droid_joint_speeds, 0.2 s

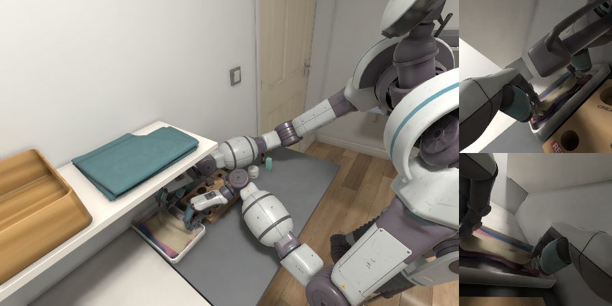R joints 64 22 -55 78 54 -21 -10, 859 79 54, 38 38 -84, 59 60 54, 0, tips 21 55 151, 29 67 153, 6 67 153. L joints 38 12 -39 104 -50 -94 72, 702 144 61, 38 39 -84, -60 -60 -54, 0, tips 21 -55 151, 30 -67 153, 6 -68 153. Torso joints 483. Base. Camera 356 604 755, 27 -78 -57, -96 -27 -9

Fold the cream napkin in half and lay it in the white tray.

[-0.01, 0.05, 0.01, 0.05, 0.01, -0.05, 0.02, 1.00, 0.000, 0.000, 0.000, 0.000, 0.000, 0.000, 0.000, 0.000, 0.000, 0.00, -0.02, -0.03, 0.00, 0.00, -0.03, 0.01, 1.00, 0.000, 0.000, 0.000, 0.000, 0.000, 0.000, 0.000, 0.000, 0.000, 0.000, 0.000, 0.000, 0.00]
